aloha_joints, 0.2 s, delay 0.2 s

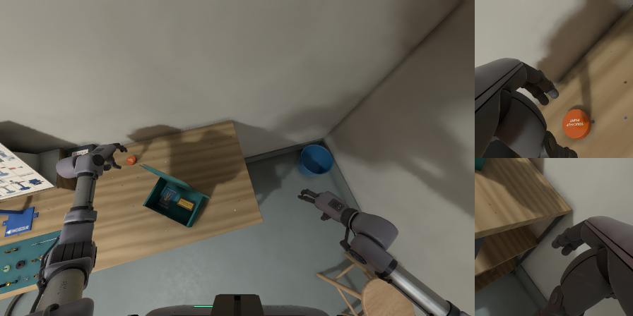R joints -51 60 136 34 -28 2, 277 -299 153, 8 8 -99, 76 64 11, 96, tips 15 -13 123, 26 105 124, 5 106 125, -11 40 67, -27 38 59. L joints 11 40 72 48 -50 -14, 508 568 85, 0 0 -100, -100 -1 0, 71, tips 14 -4 124, 24 -90 125, 5 -90 125, -11 -40 66, -27 -38 59. Torso joints 684. Base. Head 0 69. Camera 216 0 851, 36 0 -93, 0 -100 0
[0.187, 0.691, 1.254, 0.832, -0.878, -0.252, 0.74, 0.014, -0.004, 0.124, 0.024, -0.090, 0.125, 0.005, -0.090, 0.125, -0.011, -0.040, 0.066, -0.027, -0.038, 0.059, -0.896, 1.051, 2.377, 0.593, -0.492, 0.028, 1.00, 0.015, -0.013, 0.123, 0.026, 0.105, 0.124, 0.005, 0.106, 0.125, -0.011, 0.040, 0.067, -0.027, 0.038, 0.059, 0.684, 0.000, 0.000, 0.000, 0.001, 1.202]

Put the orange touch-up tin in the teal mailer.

[0.327, 0.584, 0.973, 0.826, -0.783, -0.446, 0.74, 0.015, -0.003, 0.124, 0.024, -0.090, 0.125, 0.005, -0.090, 0.125, -0.012, -0.040, 0.065, -0.027, -0.038, 0.060, -0.896, 1.053, 2.377, 0.593, -0.491, 0.030, 1.00, 0.015, -0.013, 0.123, 0.026, 0.105, 0.124, 0.005, 0.106, 0.125, -0.011, 0.040, 0.066, -0.027, 0.038, 0.059, 0.684, 0.000, 0.000, 0.000, 0.000, 1.201]
